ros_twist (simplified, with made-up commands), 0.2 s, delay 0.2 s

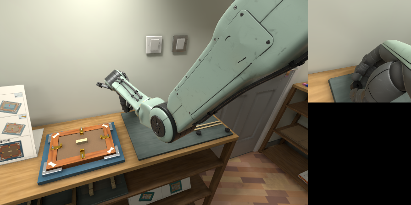R 719 -53 74, 9 0 -100, 53 -85 5, 15, tips 20 40 148, 31 74 150, 8 73 150, -13 51 67. Base. Camera 6 258 588, 71 -48 -52, -53 -85 5

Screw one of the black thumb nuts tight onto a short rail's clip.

twist: {linear: {x: -0.103, y: 0.122, z: 0.025}, angular: {x: -0.02, y: -0.05, z: 1.06}}
gripper: {position: 0.000}
thumb: {thumb_x: 0.000, thumb_y: 0.000, thumb_z: 0.000}
index: {index_x: 0.000, index_y: 0.000, index_z: 0.000}
middle: {middle_x: 0.000, middle_y: 0.000, middle_z: 0.000}
ring: {ring_x: 0.000, ring_y: 0.000, ring_z: 0.000}
cmd_vel: {linear: {x: 0.000, y: 0.000}, angular: {z: 0.00}}
